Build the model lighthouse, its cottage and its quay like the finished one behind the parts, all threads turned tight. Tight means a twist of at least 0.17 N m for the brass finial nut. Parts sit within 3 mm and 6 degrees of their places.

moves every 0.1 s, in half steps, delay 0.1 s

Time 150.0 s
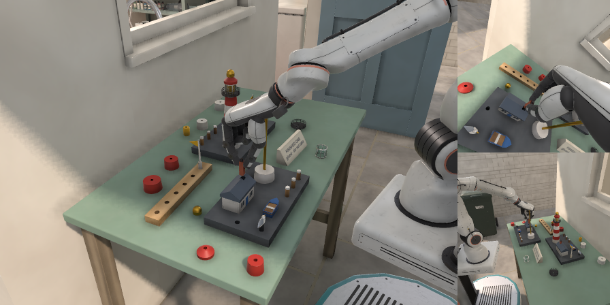C531 R507627460496600501412496548000t522553676i523581678m510564589r485561579l469560572e637527450

R503506500501508502500
R503510500501508502500
R503510500501504502500
R503510500501502502500
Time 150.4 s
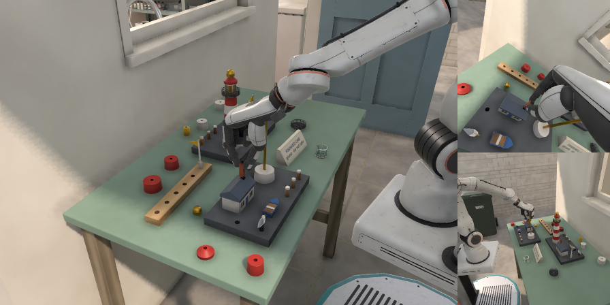C531 R507629460495600502414494551000t522553676i523581678m510564589r485561579l469560572e636527450

R503510500
R501510502
R501510502
R501512502
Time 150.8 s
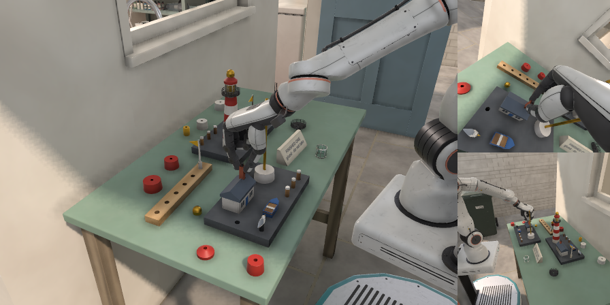C531 R507631460494600503415494552000t522553676i523581678m510564589r485561579l469560572e635527450

R501512502
R501510502
R503508500
R503510500
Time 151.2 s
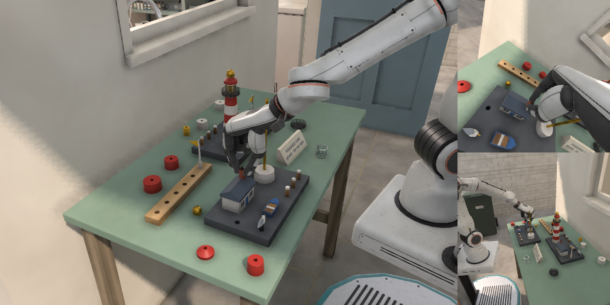C531 R507634460494600503415494552000t522553676i523581678m510564589r485561579l469560572e634527450

R501510502
R501508502
R501504502
hold
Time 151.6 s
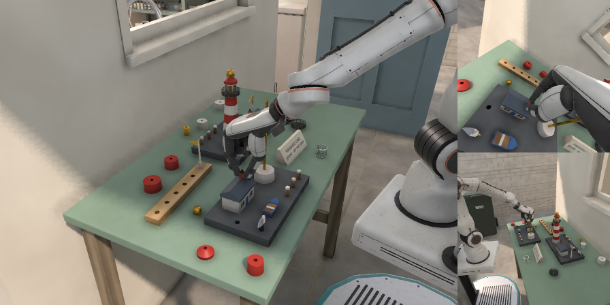C531 R507636460494600503415494552000t522553676i523581678m510564589r485561579l469560572e633526450

hold
Rt501507498i501492498
Rt500502499i500498499
R501498502t500499500i500501500
Rt500499500i500501500
Rt500498500i500502500
R503498500t500498500i499502500
R503486500t500494500i499506500m500500503r500499502l500499502
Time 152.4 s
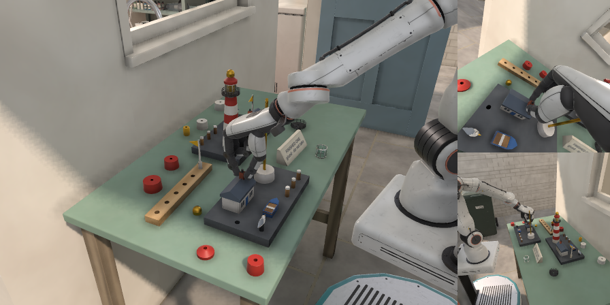C531 R507636460494600503415494552002t521550676i523583678m510564589r485561579l469560572e633526450

R501472502i499505500m500499507r500498506l501497504
R501464502m500496508r501495507l501497508
R501468502t500498500m499499509r500498508l501499505
R500478500i500501500r500500505l500500504
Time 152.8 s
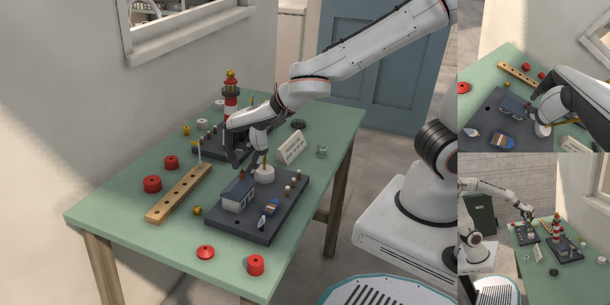C531 R507630460494600503415493552008t521545676i522589678m510561596r486557586l469556579e635527450

Rm499501506r500501505l500500502
Rm500500503r500500503l500500502
Rt500499501m500500503r500500503l501500502
R501494502t500495501i499503500m500500503r500499502l501500502
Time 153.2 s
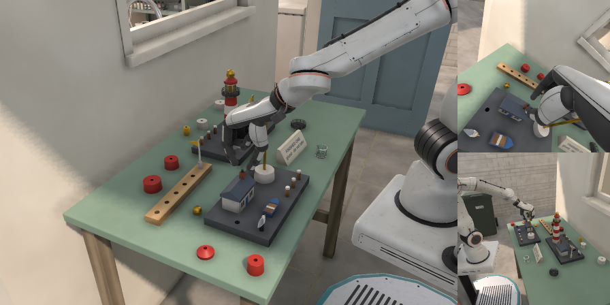C531 R507629460494600503415494552010t521544676i522590678m509561603r486558592l469557582e636527450

R503474503t500491500i499508500
R502450506500502500500t500492500l500499501
R503426513498506501500
R506412522497510500500l501499501
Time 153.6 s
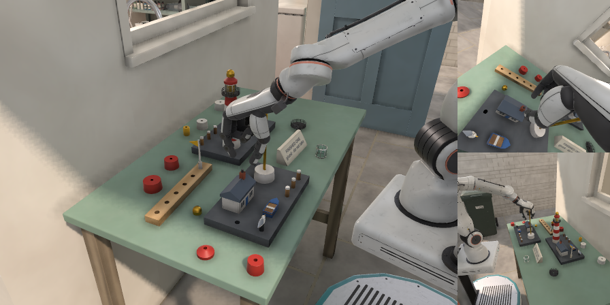C531 R507622461494600503415494553022t521536677i521597678m509562605r486557594l469556584e639527450

R509400532496514501500i500501500
R512402538494518502500
R513402548495520504500
R515406553495520504500
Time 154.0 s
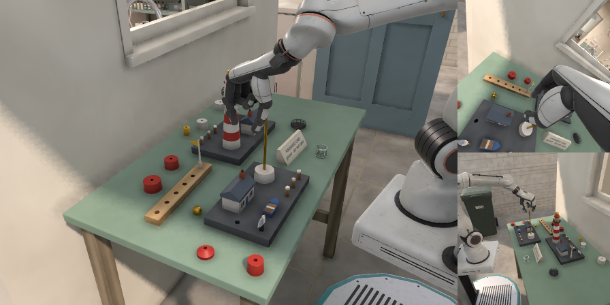C531 R509601467492600500422494563024t521535677i522598678m509562605r486557594l470555584e645528450

R513410560497520503500
R510414566497520503500
R500422572495520504500
R486434578495520504500
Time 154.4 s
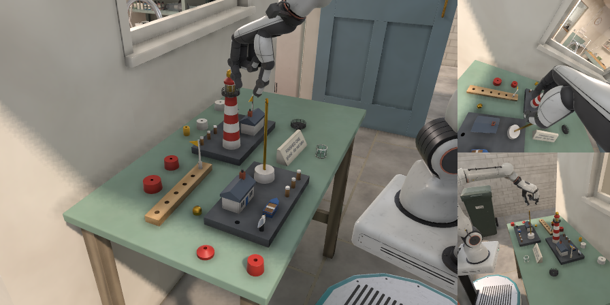C531 R511581480488599497432494573024t521535677i522598678m509562605r486557594l470555584e647528448

R465470579497518503500
R447508573498520504500
R438548554498520504500
R440574534498520507500
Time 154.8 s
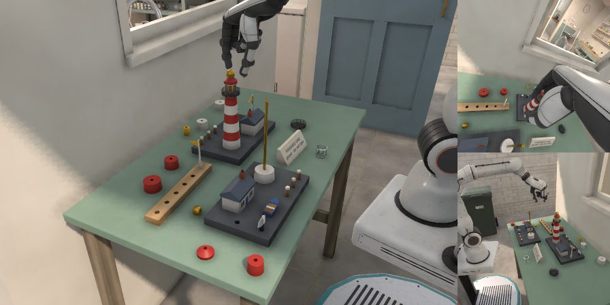C531 R502577496485599496444495583024t521535677i522598678m509562605r486557594l470555584e636527448

R444592518498520507500
R450596507498520507500
R453598501499520508500
R459598499499520508500
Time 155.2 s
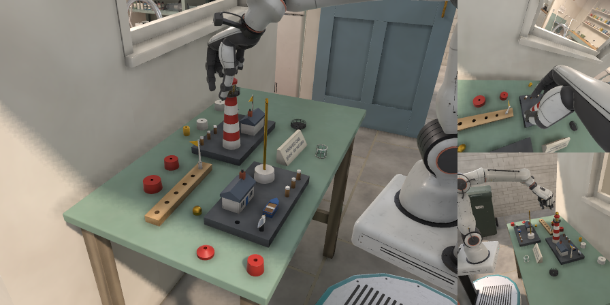C531 R490596500481598495457496590024t521535677i522598678m509562605r486557594l470555584e623527451

R460602497498520507500
R463602495498518507500
R468604497498518507500
R475602496500516506500
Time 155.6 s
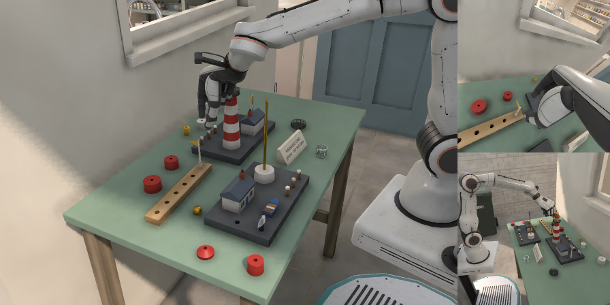C531 R481618500476597497470496595024t521535677i522598678m509562605r486557594l470555584e610529453

R482600497500510506500
R487592498501506504500
R496572498
R500552497
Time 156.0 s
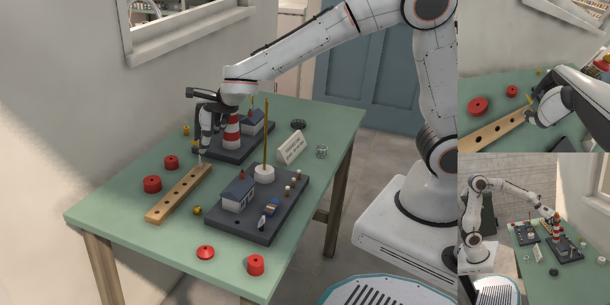C531 R476639500474596499478495597024t521535677i522598678m509562605r486557594l470555584e598532455

R504524499
R504506499
hold
hold
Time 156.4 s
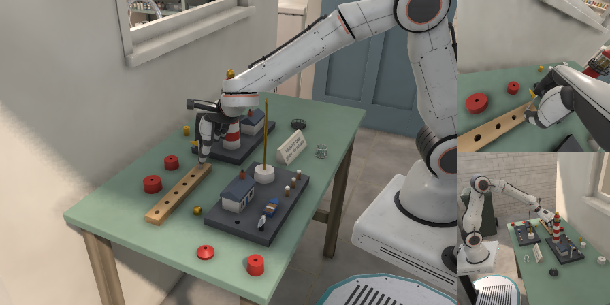C531 R476644499473596499478495597024t521535677i522598678m509562605r486557594l470555584e595534455

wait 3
R503512500498502501500
R501524502
R503532503
R503528500498500501500
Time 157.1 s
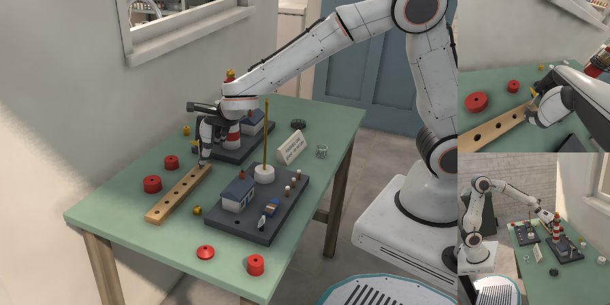C531 R476647499473596499479495598024t521535677i522598678m509562605r486557594l470555584e593534455

R503520500
R503510500
hold
R503500500
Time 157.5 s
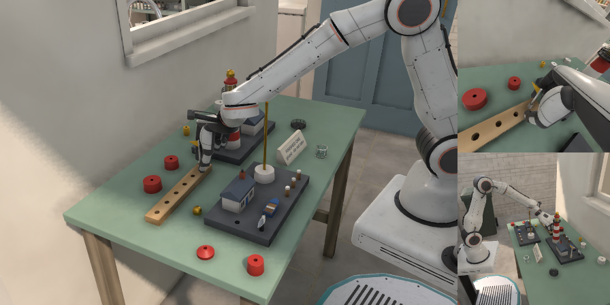C531 R476652499473596498479496598024t521535677i522598678m509562605r486557594l470555584e591535456

R503498500
hold
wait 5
Rt501506500i500496500
hold
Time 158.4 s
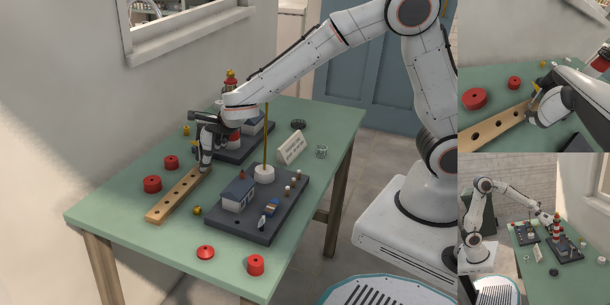C531 R476652499472596498479496598024t521535677i522598678m509562605r486557594l470555584e591535456

Rt500505500i499495500
Rt500504500i500495500
Rt500504500i500495500
Rt500504500i501495500
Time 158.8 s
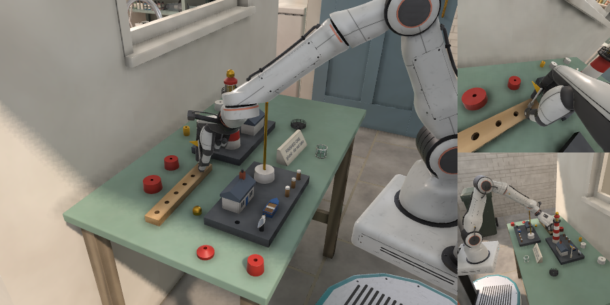C531 R476652499472596498479496598014t522542677i522592678m509561605r486557594l470555584e591535456

Rt499504500i500495500
Rt499504500i500495500
Rt500505500i500495500
Rt500505500i500494500
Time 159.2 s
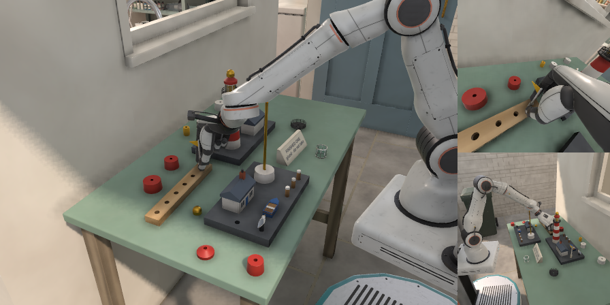C531 R476652499472596498479496598005t521547677i522586678m509561605r486557594l470555584e591535456

Rt500505500i500494500
Rt500505500i501494500
Rt500501499i500498499
Rt501505498i501495498m500500499r500501499l500500499
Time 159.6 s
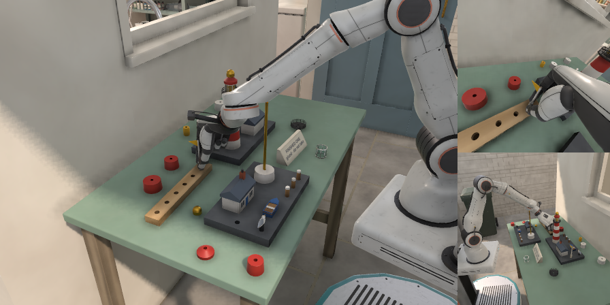C531 R476652499472596498479496598000t521551677i523581679m509561605r486557594l470555584e591535456

R503498500t501509497i502492497m500500495r500500496l500500496
Rt501510497i502490497l501500496
Rm500500495r500500496l501501496
Rm500500495r500500496l501501496
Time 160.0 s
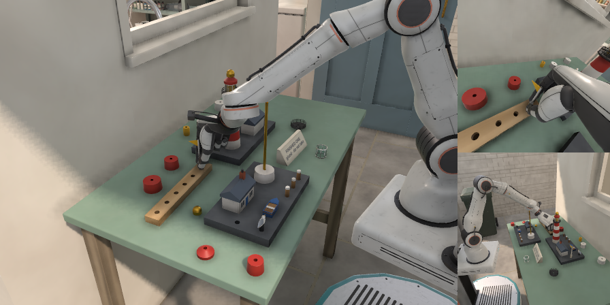C531 R476652499472596498479496598000t522552676i523580678m509562601r486557590l470556581e591535456

Rr500500496
Rm500500496r500501496l500501497
Rm500500496r500501496l500501497
R503484500
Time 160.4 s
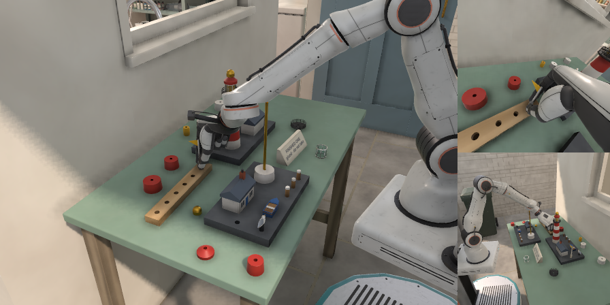C531 R476652499472596498479496598000t522552676i523580678m509562596r486557585l470557576e591535456

R503462500t501510497m500500496r499501496l500501497
R498444486498504501500
R488438460497512505500m500501497r499502498l500501498
R479448436497520508500
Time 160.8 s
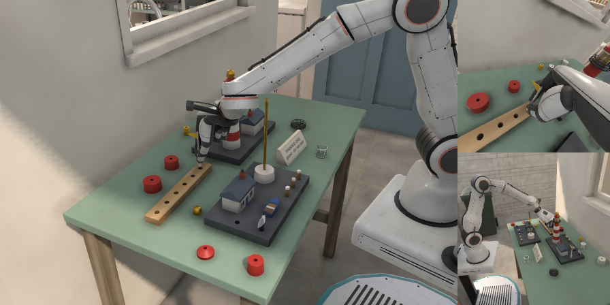C531 R476643497471596498481496598000t522552676i523580678m509562591r486558581l469558573e594534455

R476470425495528507500m500502498r500502499l500501499
R477488419493534504500
R484496418491538502500r500502499
R492498419491538502500
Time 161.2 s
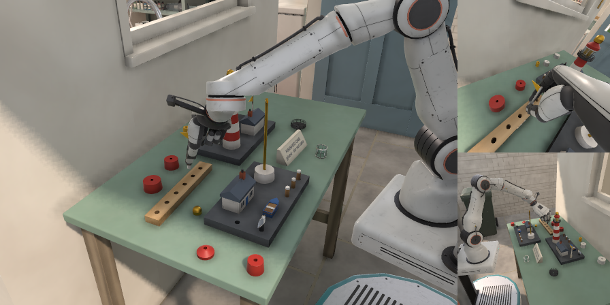C531 R470637481467594501503500600000t522552676i523580678m509564589r486560580l469560572e591535450

R502498421493538501500
R511498424493538501500
R515498426493536501500
R519500428493536501500
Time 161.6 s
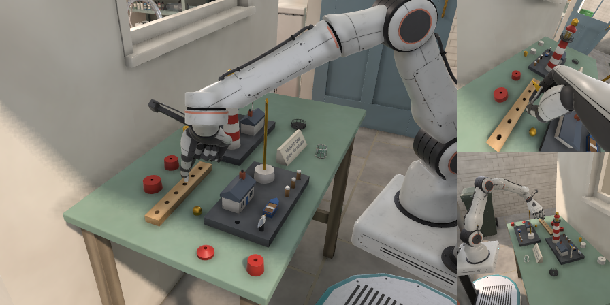C531 R471637464466594506532505595000t522552676i523580678m509564589r486561580l469560572e583540443

R523500429493538501500
R524500431494538500500
R525500435494538500500
R528502438494538500500
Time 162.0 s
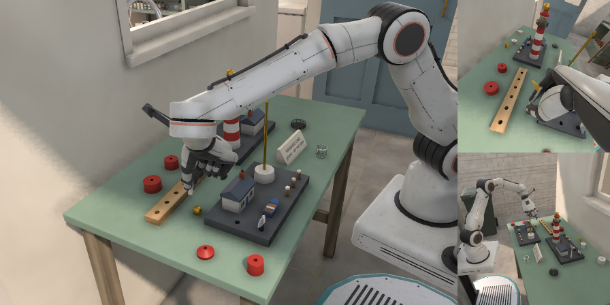C531 R475637449467594512556509582000t522552676i523580678m509564589r486561580l469560572e578544437

R529500440494538500500
R531500444496538498500
R536500447495540497500
R538500456496538495500
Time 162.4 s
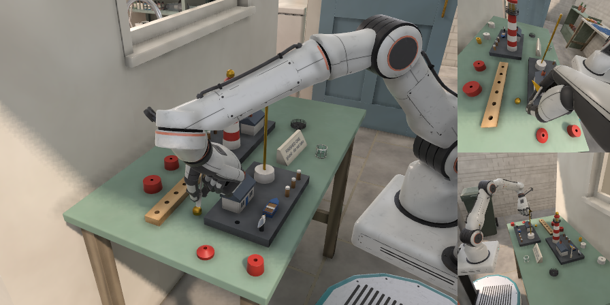C531 R482637437472594518577511562000t522552676i523580678m509564589r486561580l469560572e573549432

R542500463498538494500
R544500477499538493500
R547500493499538490500
R553506509499536487500
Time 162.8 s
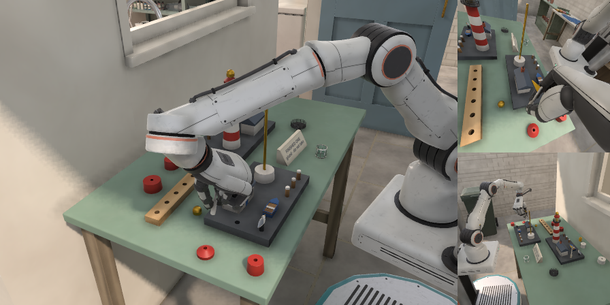C531 R491636430481595523592509538000t522552676i523580678m509564589r486561580l469560572e570552430

R557516519502532485500
R550528520504524483500
R530540516504512486500
R515536508
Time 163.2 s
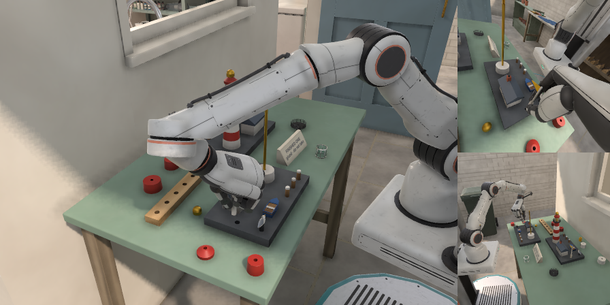C531 R502641433496596527598499519000t522552676i523580678m509564589r486561580l469560572e569553432

hold
hold
R501498502
hold
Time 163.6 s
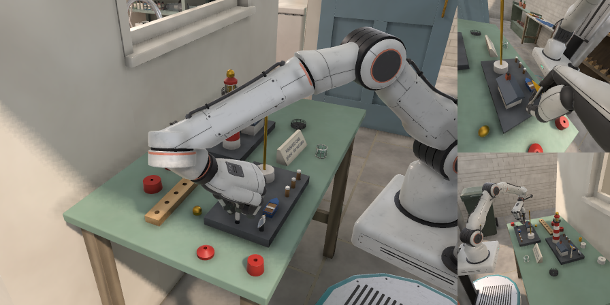C531 R503644433498596528598497518000t522552676i523580678m509564589r486561580l469560572e567554432

Rt502509498
hold
hold
hold
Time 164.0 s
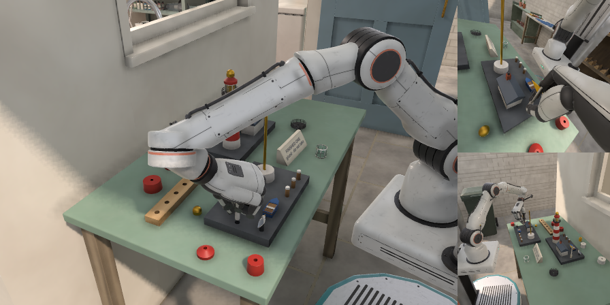C531 R503645434498596528598497518000t522552677i523580678m509564589r486561580l469560572e567554432

hold
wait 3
R503500500499500498500
R503506500499498498500
R503510500499494498500
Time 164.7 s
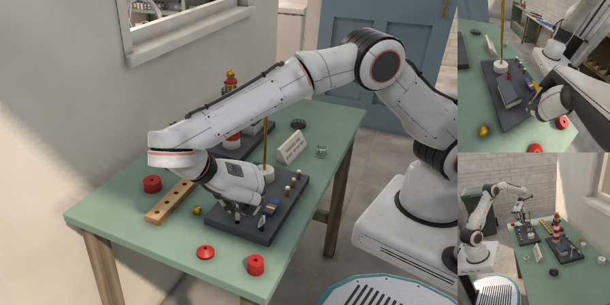C531 R503645433499596527598496519000t522552677i523580678m509564589r486561580l469560572e567555432

R502510499
R502508499
R503510500
R503510500498500501500
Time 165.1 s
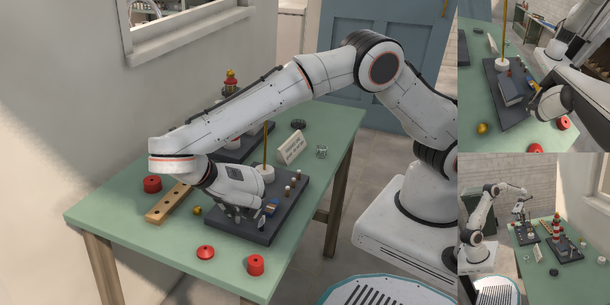C531 R503647433499596527598495521000t522552677i523580678m509564589r486561580l469560572e566555431

R503510500
R503508500
R503508500
R503510500
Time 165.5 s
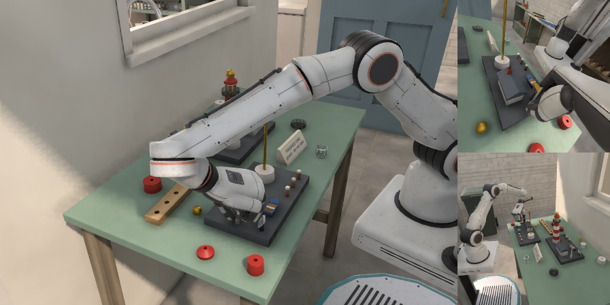C531 R503650433498596527598496521000t522552677i523580678m509564589r486561580l469560572e566556431

R501508502
hold
R503498500
hold
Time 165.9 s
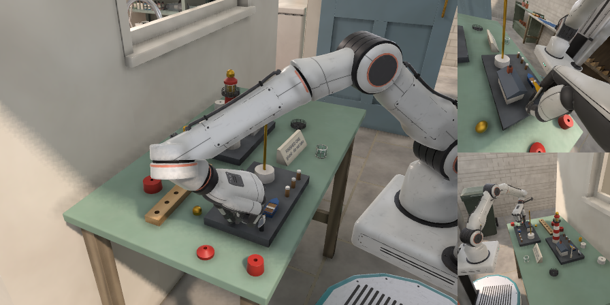C531 R503651433498596527598496521000t523552677i523580678m509564589r486561580l469560572e566556431

hold
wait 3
Rt500507498i500494498
R501498502t500502499i500498499
Rt500499500i500501500
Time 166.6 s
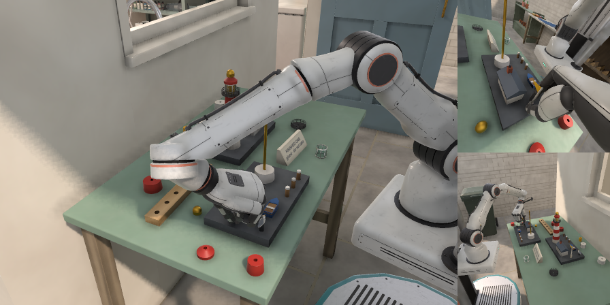C531 R503651433498596526598496521000t523551677i523580678m509564589r486561580l469560572e566556431

Rt500499500i500501500
Rt500498500i500502500
R503496500t500498500i500502500
R503484500t500494500i499507500m500500503r500499502l500499502
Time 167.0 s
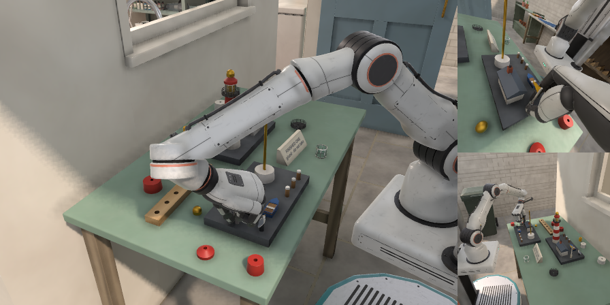C531 R503651433498596526598496521003t522549677i523582678m509564589r486561580l469560572e566556431

R503470500i499507500m500497506r500496505l501498505
R501464502t499496500m500498511r500497509l502496506
R501468502i499502500m500500507r500499505l501499505
R501482502m499501506r500500503l500499503
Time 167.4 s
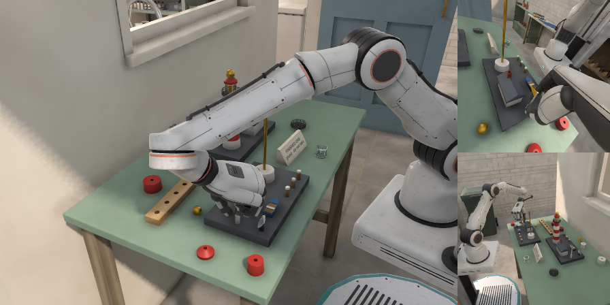C531 R503645433498596526598496521010t522544677i522589678m509562598r486557587l470556578e567554432

Rr500500503l500500502
Rm500500503l500500502
R503498500m500500503r500500503l501500502
R503494500t500498500i500502500r500500503l501500502
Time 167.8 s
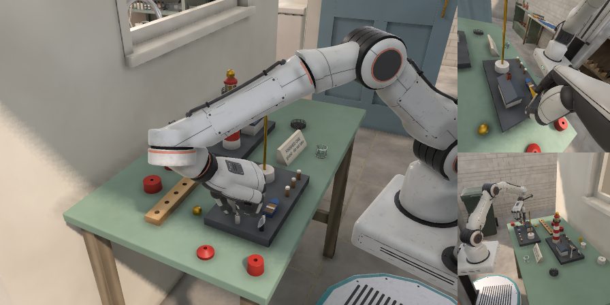C531 R503644433498596526598496521011t522544677i522589678m509563602r486558590l469556581e568554432

R503474500500498500500t500492500i500508500m500500502r500500503l500500502
R503448500501496502500t500487500i500513500m500499502l500500502
R503422500503490500500t500484500i499517500l500500502
R500408503504484502500t500486500i499514500r500500501
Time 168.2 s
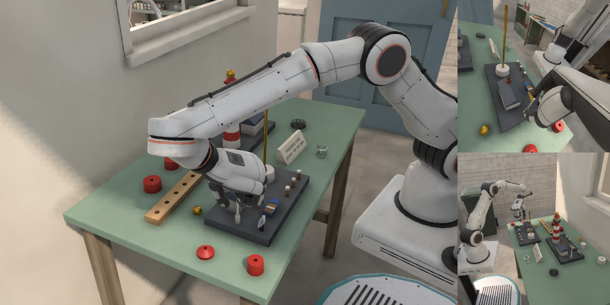C531 R503636433497596527597496524026t521534677i522599678m509562605r486558593l469556583e569552432

R483410515504478502500l501499501
R464420532505476503500
R442446549507474502500i500501500
R427470562507474502500
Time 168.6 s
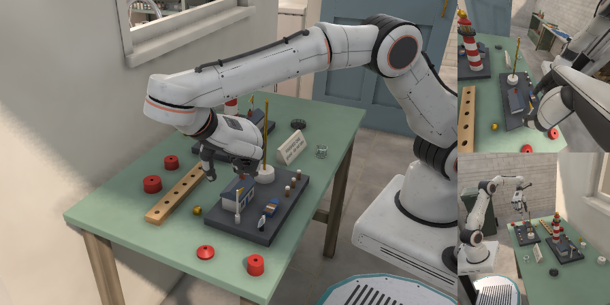C531 R497618438490596528592498539042t521523677i521610678m509562606r486557594l470555584e573549432

R419486569507474505500
R418494570505474506500
R416502568505472506500
R415510570505472506500
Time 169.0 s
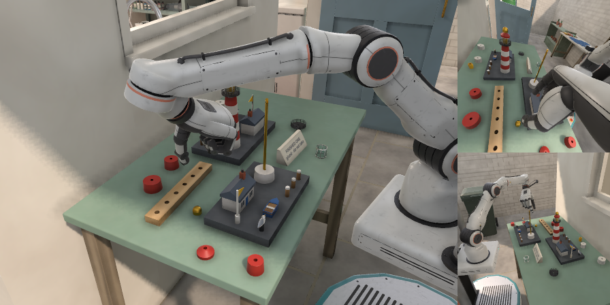C531 R480615452483594528583498556043t522522677i521610678m509562606r486557594l470555585e567554434

R416518568505472509500
R419526566505472509500
R422542563504472510500
R430554559502472509500
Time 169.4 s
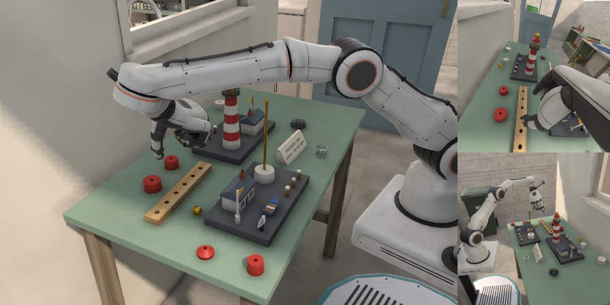C531 R461620466475593527570498571043t522522677i521611678m509562606r486557594l470555584e560561438

R437568553502472509500
R446578548502474509500
R455584540501480507500
R465578530501486507500
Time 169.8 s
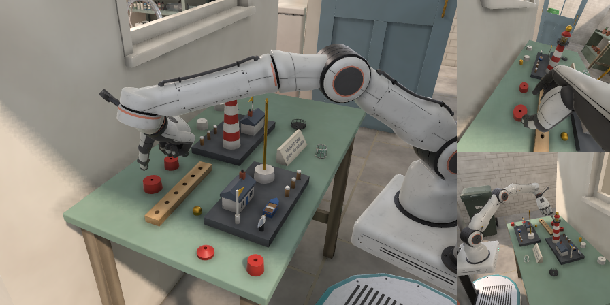C531 R447635477467591523556499583043t522522677i521611678m509562606r486557594l470555585e557565442

R479566518
R492550509
R498528504
hold
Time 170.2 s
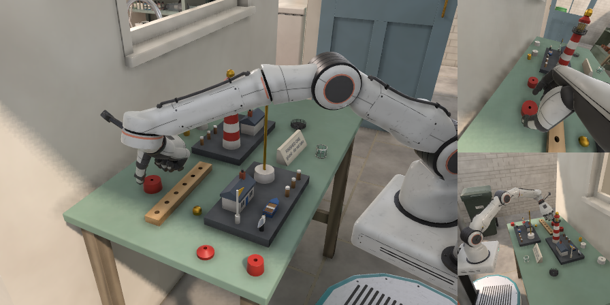C531 R443648480464591522552500585043t522522677i521611678m509562606r486557594l470555585e553569443

hold
hold
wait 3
R504510499
R504524499
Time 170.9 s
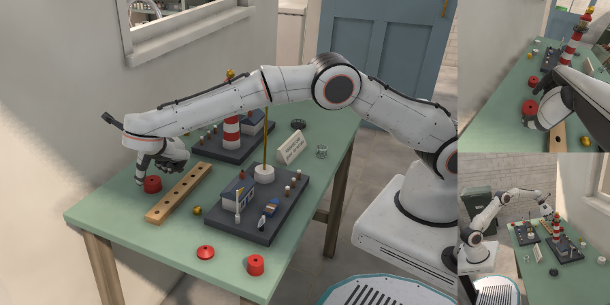C531 R443649481464590522552500585043t522522677i521611678m509562606r486557594l470555585e553570444

R504532499
R502530499
R502520499
R503510500
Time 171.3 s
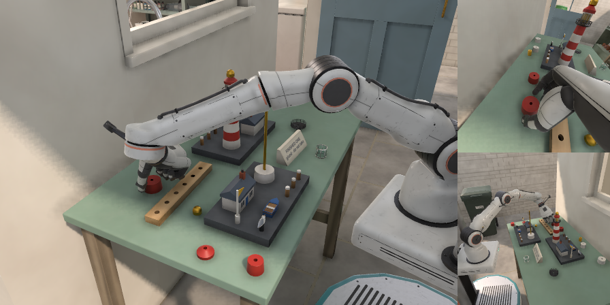C531 R443655480464591522552500585043t522522677i521611678m509562606r486557594l470555585e552572443

hold
hold
hold
Rt500507500i500494500
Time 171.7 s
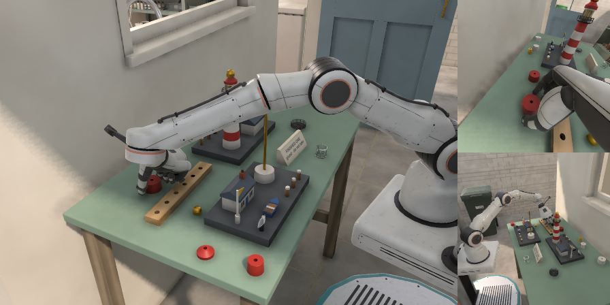C531 R443657480464590522552500585043t522522677i521611678m509562606r486557594l470555585e552572443

Rt500513500i500488500
Rt500503500i500498500
Rt500507499i501494499m500500498r500500498l500500499
Rt500511498i501490498m500499495r500500496l501500496
